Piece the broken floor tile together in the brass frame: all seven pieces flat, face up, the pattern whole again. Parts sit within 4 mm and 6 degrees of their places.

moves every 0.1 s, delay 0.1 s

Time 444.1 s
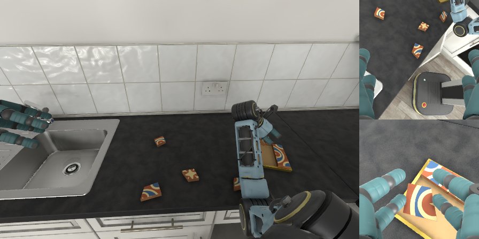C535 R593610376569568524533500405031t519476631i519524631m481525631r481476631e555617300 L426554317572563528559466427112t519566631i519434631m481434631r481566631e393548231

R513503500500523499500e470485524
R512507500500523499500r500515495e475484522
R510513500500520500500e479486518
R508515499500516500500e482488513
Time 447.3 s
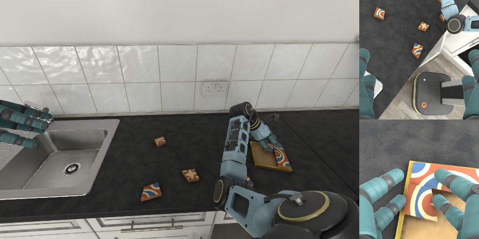C535 R600621376573568495493500400035t519475631i519526631m481525631r481476631e539610310 L426554317572563528559465427112t519566631i519434631m481434631r481566631e393548231

Rm500499499r500500499
Rm500500499r500499499
Rm500501500r500498500
Rm500502500r500497500
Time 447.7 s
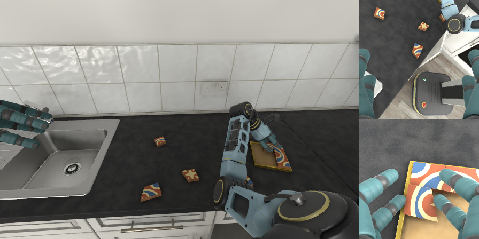C535 R600621376573568495493500400048t519468631i519532631m481526630r481474630e539610310 L426554317572563528559465427112t519566631i519434631m481434631r481566631e393548230

Rm500503500r500495501
Rm500505501r500495501
Rr500496501
hold
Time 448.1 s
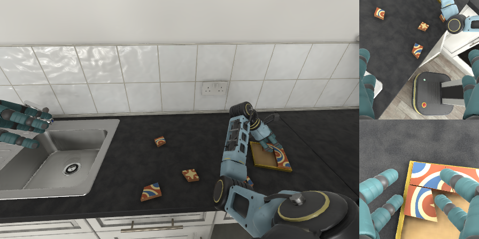C535 R600621376573568495493500400048t519468631i519532631m481529630r481470631e539610310 L426554317572563528559465427112t519566631i519434631m481434631r481566631e393548230

Rm500502500
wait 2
R500496499
R499491498
R494482497500498500500
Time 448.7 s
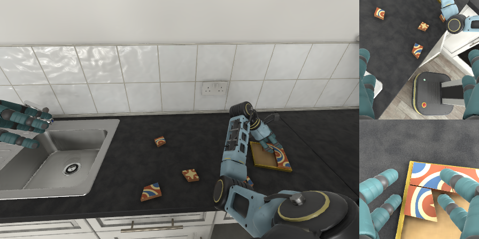C535 R600620376573568495493500400048t519468631i519532631m481532631r481468631e539610311 L426554317572563528559465427112t519566631i519434631m481434631r481566631e393548230

R486474494500494500500e483498500
R473472488500488500500e473504490
R460476481500483500500e469511478
R450484477500480500500e471517466
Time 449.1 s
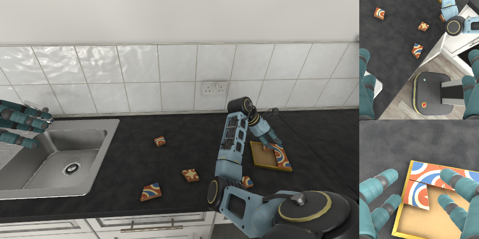C535 R594612374573568502502500400048t519468631i519532631m481532631r481468631e534610310 L426553317572563528559465427112t519566631i519434631m481434631r481566631e393548230

R446492475499478500500
R444498474499477500500
R443500474499476500500
R442500475499476500500e486514452
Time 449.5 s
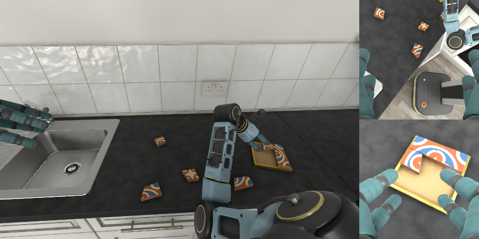C535 R576609367570568521528500404048t519468631i519532631m481533631r481468631e525616297 L427553317572563528559465427112t519566631i519434631m481434631r481566631e393548231

R442500475499476501500e497514455
R443501475499476501500e509515459
R443501475499476501500e516514463
R443501475499476501500e519512468
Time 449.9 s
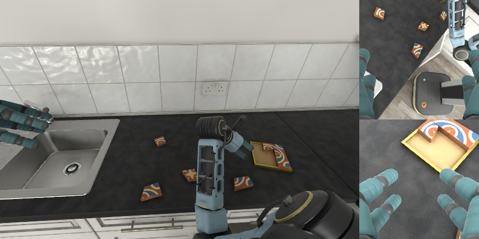C535 R556609359562568540554500416048t519468631i519532631m481532631r481468631e523621281 L427554317572563528559465427112t519566631i519434631m481434631r481566631e393548231

R442502476499476501500e517509472
R438502480499475501500e514506480
R435502483499475501500e507503485
R433501484499475501500e506502491
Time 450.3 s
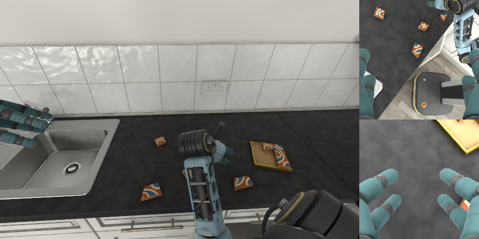C535 R535609352548568555576500435048t519468631i519532631m481532631r481468631e528624271 L426553317572563528559465427112t519566631i519434631m481434631r481566631e393548231

R434501482499475501500e503501492
R436501478499475501500e502500493
R437501475499475501500e502500495
R440501473499475501500e501500494
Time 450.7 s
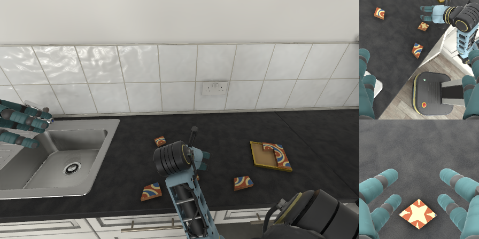C535 R512609346530569566591500459048t519468631i519532631m481532631r481468631e530625267 L426553317572563528559465427112t519566631i519434631m481434631r481566631e394548231

R443502471499475500500e501500492
R447504469499475500500e502500489
R451507468499475501500e505500488
R455511470499477501500
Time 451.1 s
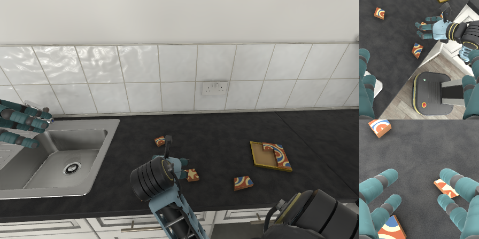C535 R493610337510569572599499486048t519468631i519532631m481532631r481468631e531625265 L426553317572563528559465427112t519566631i519434631m481434631r481566631e394548231

R460515474499479501500
R469514481499484500500
R480511487499489500500
R490506493
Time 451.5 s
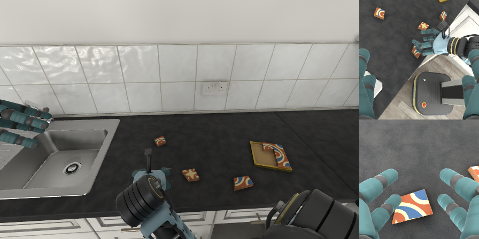C535 R479614329494569572600499509048t519468631i519532631m481532631r481468631e533625261 L426553317572563528559465427112t519566631i519434631m481434631r481566631e394548231

R496503497
hold
hold
hold
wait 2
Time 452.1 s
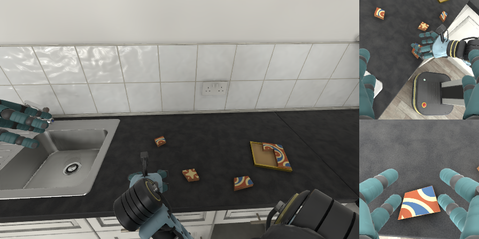C535 R477615328492570571599500512048t519468631i519532631m481532631r481468631e534625260 L426553317572563528559465427112t519566631i519434631m481434631r481566631e394548231

R502500500
hold
R502500500
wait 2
R501501500t500489500i500511500m500511500r500488500
R501503500
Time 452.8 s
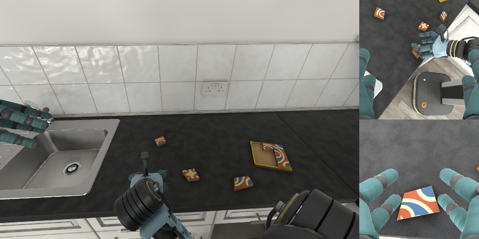C535 R478615328492570571599500512048t519468631i519532631m481532631r481468631e534625260 L426553317572563528559465427112t519566631i519434631m481434631r481566631e394548231

R501507500
R501510500
R501514500500500501500i500502500
R501516500
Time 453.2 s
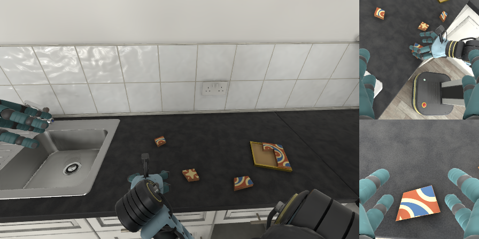C535 R478617328492570571599500512069t519457631i519542631m481543631r481457631e535626260 L426553317572563528559465427112t519566631i519434631m481434631r481566631e394548231

R501514499
R501510499
hold
hold
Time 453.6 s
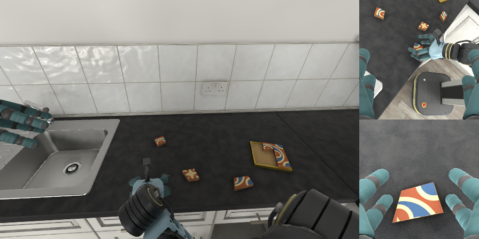C535 R478622328491570571599500512070t519457631i519543631m481543631r481457631e539626258 L426553317572563528559465427112t519566631i519434631m481434631r481566631e394548231

R501501500
R501500500
Re501500504
hold
hold
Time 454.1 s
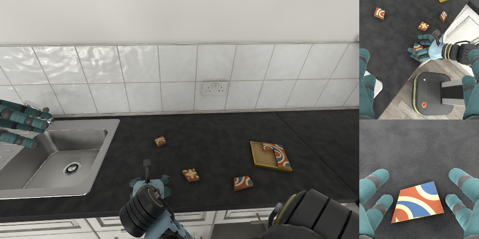C535 R478623328491570571599500512070t519457631i519543631m481543631r481457631e539626258 L426553317572563528559465427112t519566631i519434631m481434631r481566631e394548231

hold
Rt500512500i500488500m500488500r500512500
hold
Rt500510500i500489500m500489500r500511500
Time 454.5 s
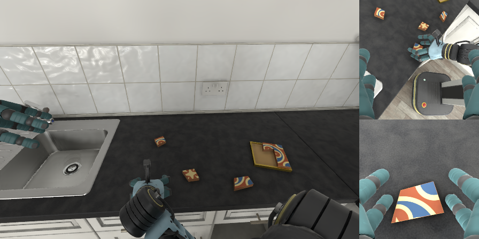C535 R478623328491570571599500512066t519459631i519541631m481541631r481458631e540626259 L426554317572563528559465427112t519566631i519434631m481434631r481566631e393548231

Rt500506499i500490499m500489499r500510499
Rt500512497i500480495m500478495r500522495
Rt500517495i500474491m500470491r500530491
Rt500497501i500505501m500497500r500504500
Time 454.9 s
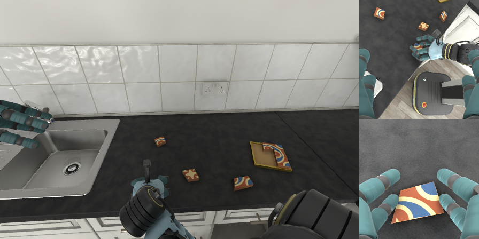C535 R478623328491570571599500512037t519472630i519526630m481533631r481466631e540626259 L426554317572563528559465427112t519566631i519434631m481434631r481566631e393548231

Rm500497500r500504500
Rm500496500r500505500
Rr500507500
Rm500494499r500508499
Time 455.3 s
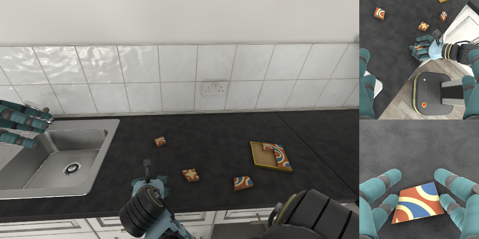C535 R478623328491570571599500512041t519471631i519527631m481534631r481465631e540626259 L426554317572563528559465427112t519566631i519434631m481434631r481566631e393548231

Rm500493499r500508499
Rt500498500i500502500m500494500r500507499
R501499499i500502500
R501497499m500493499
R501493500r500507499
R502488500500499500500
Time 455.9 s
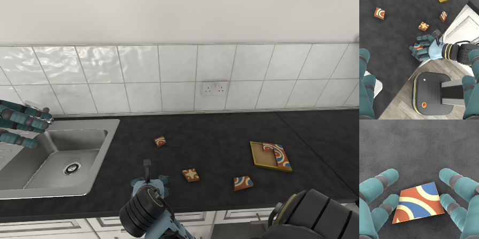C535 R478623328491570571599500512047t519468631i519532631m481535632r481466631e539626259 L426554317572563528559465427112t519566631i519434631m481434631r481566631e393548231

R505483502500498500500m500492499r500508499
R507478506500497500500r500508498
R506476515500496500500
R504477523500494500500m500491499
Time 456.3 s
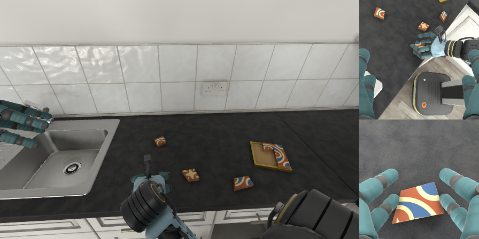C535 R479618329490570571599500514048t519468631i519532631m481534631r481466631e537626260 L426554317572563528559465427112t519566631i519434631m481434631r481566631e394548231

R505481532500492500500r500509499
R510485538500491500500r500509499e494499527
R518490543500490500500m500490498e502500527
R526494545501490500500e509501525
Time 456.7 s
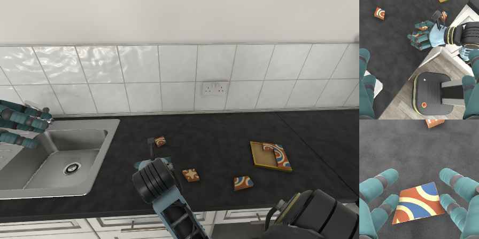C535 R480611339484570569597500522048t519468631i519532631m481534631r481466631e533626267 L426554317572563528559465427112t519566631i519434631m481434631r481566631e394548231

R535497544501490501500r500510499e514501522
R543498543501490501500m500490498e519501520
R551498539501490500500m500489499e523500518
R557498534501490500500r500511499e526500515
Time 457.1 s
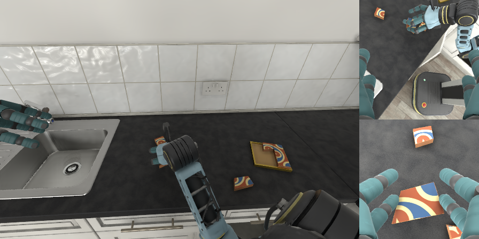C535 R491610354475570567594501534048t519468631i519532631m481534631r481466631e537626275 L426553317572563528559465427112t519566631i519434631m481434631r481566631e393548231

R562499527501490500500e528500511
R564499519501491500500m500489498r500512498e529499507
R564498510501491500500
R561498502500491500500
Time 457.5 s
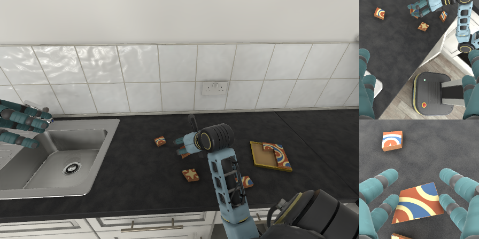C535 R510610365467570563589501546048t519468631i519532631m481534631r481466631e546626279 L427553317572563528559465427112t519566631i519434631m481434631r481566631e393548231

R556499495500490500500m500488498r500512498
R551499490500490499500r500513498
R545499485500490499500
R540500483500491499500
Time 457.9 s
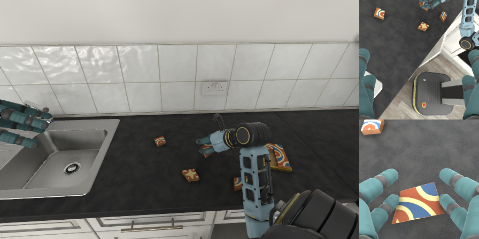C535 R530610364459570559583501556048t519468631i519532631m481534631r481466631e555625277 L426553317572563528559465427112t519566631i519434631m481434631r481566631e393548231

R536500487500491500500m500487498e524496493
R534500493500490500500r500514498e533492497
R535500503500490500500e543487502
R538499511500490500500e541484509
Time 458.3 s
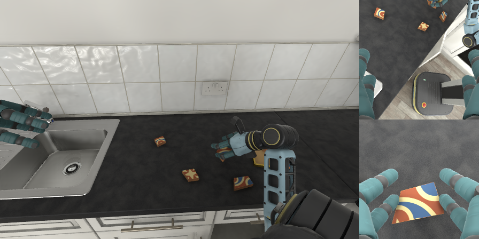C535 R543610360453570554576501565048t519468631i519532631m481534631r481466631e563624275 L426553317572563528559465427112t519566631i519434631m481434631r481566631e393548231

R539499515500490500500m500486498e538482513
R539498517500490500500e537480514
R539499517500490499500r500515498e533479515
R540499517500491499500
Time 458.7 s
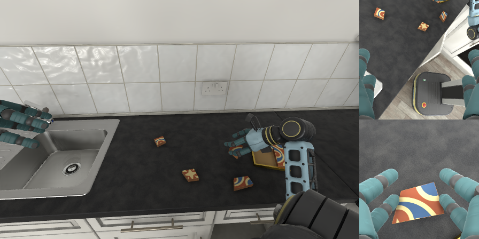C535 R556610365446570547567501574048t519468631i519532631m481534631r481466631e576618278 L426554317572563528559465427112t519566631i519434631m481434631r481566631e393548231

R540500517501491499500m500485497r500515497e524479518
R539501517501491500500e527476516
R539504516501491500500e526475516
R537506516500491500500r500515497
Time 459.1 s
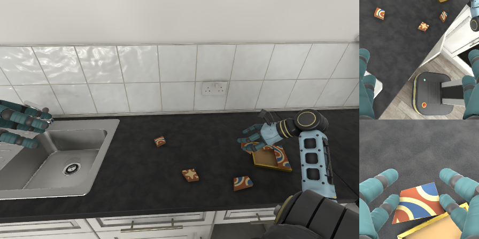C535 R569611371441570541558501582048t519468631i519532631m481534631r481467631e586611284 L426554317572563528559465427112t519566631i519434631m481434631r481566631e393548231

R533509514500492499500m500484497
R528510511500493499500
R520510508501495499500r500516497
R513508504
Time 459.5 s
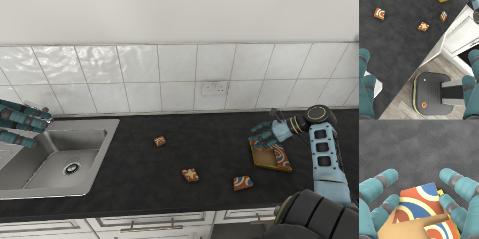C535 R581613376437569534549501587048t519468631i519532631m481534631r481467631e591603290 L426553317572563528559466427112t519566631i519434631m481434631r481566631e393548231

R506505502m500483497
R502503500500500499500
hold
hold
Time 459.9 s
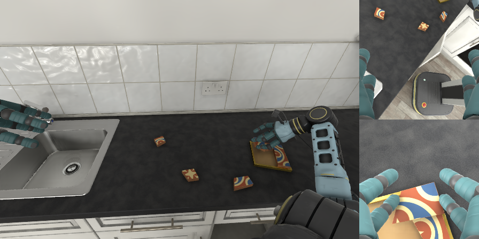C535 R584616378436569533546500589048t519468631i519532631m481534631r481467631e592601292 L426553317572563528559465427112t519566631i519434631m481434631r481566631e393548231

hold
Rm500482496r500517496
hold
R500498498
R499498497
hold
R499498498m500482496
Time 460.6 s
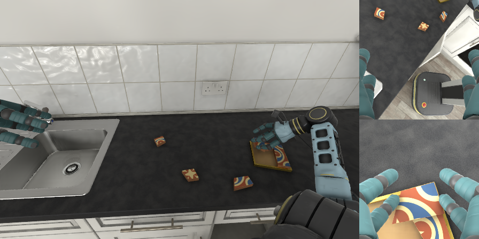C535 R584616377436570533546500589048t519468631i519532631m481533631r481467631e592601292 L426553317572563528559465427112t519566631i519434631m481434631r481566631e393548231

Rm500481496r500518496
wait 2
Rt500498500i500503500m500483497r500516497
R499499499
R498501499i500502500
R499503499m500484497r500515497
R499505499
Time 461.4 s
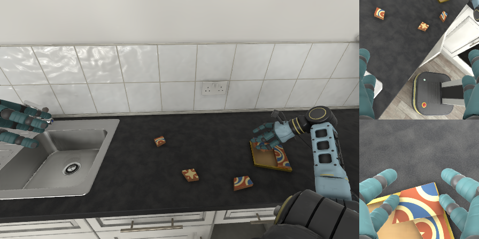C535 R584616377436570533546500589052t519466631i519534631m481533631r481467631e592602291 L426553317572563528559465427112t519566631i519434631m481434631r481566631e393548231

R500506499
R501506499500499500500
R502505498
R502504498m500485497
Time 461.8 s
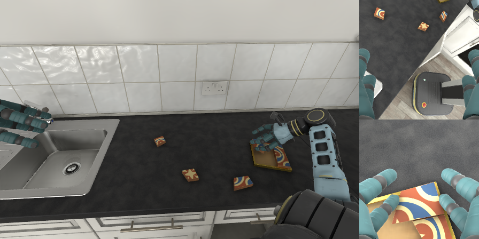C535 R584619377436570533546501589052t519466631i519534631m481533631r481466631e592602291 L426553317572563528559465427112t519566631i519434631m481434631r481566631e393548231

R501504499
R499503500r500514497
R499502501
hold
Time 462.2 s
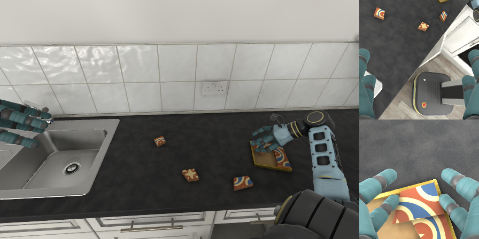C535 R584620378436570532546501589052t519466631i519534631m481533631r481466631e591602291 L426553317572563528559465427112t519566631i519434631m481434631r481566631e393548231

Rm500486498
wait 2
Rt500492500i500508500m500495499r500506499
Rm500497499r500504499
Rm500498500r500503499
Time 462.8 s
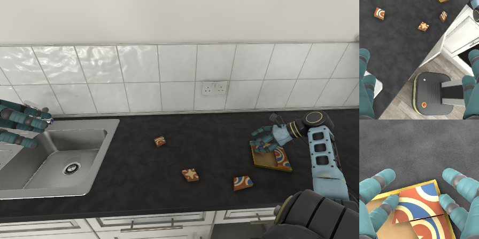C535 R584621378436570532546501589059t519462631i519537631m481534631r481465631e591602292 L426553317572563528559465427112t519566631i519434631m481434631r481566631e393548231

Rm500499500r500502500
Rm500501500r500501500
Rm500502500r500499500
Rm500503500r500498500
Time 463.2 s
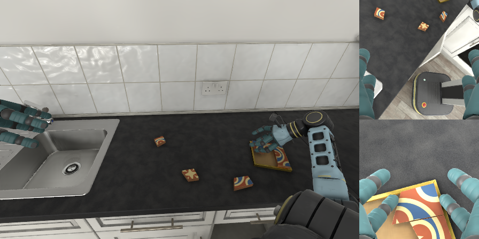C535 R584621378436570532546501589067t519458631i519542631m481535631r481465631e591602292 L426553317572563528559465427112t519566631i519434631m481434631r481566631e393548231

R499499499500501500500m500505500r500497500
Rm500506500r500495500
Rr500495500
hold
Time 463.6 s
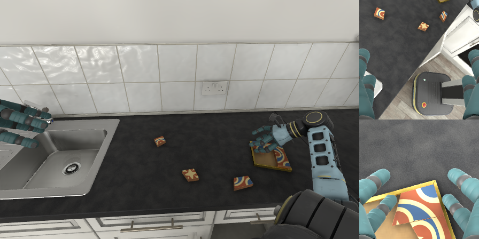C535 R584621378436570533546501589067t519458631i519542631m481540631r481461631e591602291 L426553317572563528559465427112t519566631i519434631m481434631r481566631e393548231

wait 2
R500497498
R500493498
R498485495500498500500
R494477490500496500500
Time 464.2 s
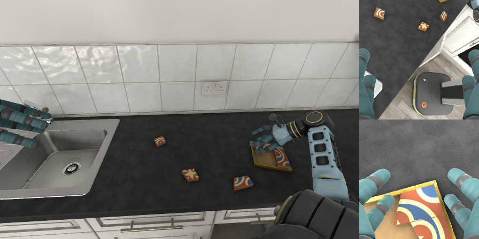C535 R584620378436570533546501589067t519458631i519542631m481541631r481459631e591602291 L426553317572563528559465427112t519566631i519434631m481434631r481566631e393548231

R487473479501492500500e511493489
R479474468501488499500e518490478
R471481457500484500500e521489469
R467489451500482500500e519491467
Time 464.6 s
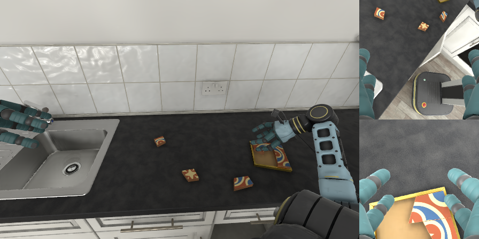C535 R580612372435570528540500592067t519458631i519542631m481541631r481459631e594601288 L426553317572563528559465427112t519566631i519434631m481434631r481566631e393548231

R464496447499480501500e515493466
R464500446499479501500e514492467
R464504446499479501500e509495469
R465507446499480500500
